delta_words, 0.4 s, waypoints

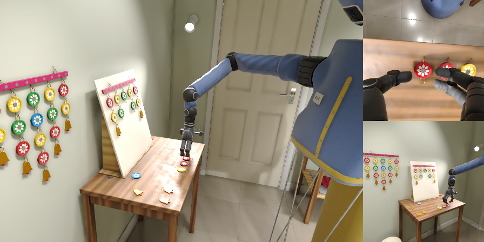R 71 686 1277, -2 100 -8, -24 -8 -97, 47, tips 0 -36 159, 15 34 160, -15 34 161. Base. Camera 720, 2 35 94, 100 -6 0

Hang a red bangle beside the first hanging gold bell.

R down 30 tipaway 0 open 1t500500500i500500500m500500500 B500500500
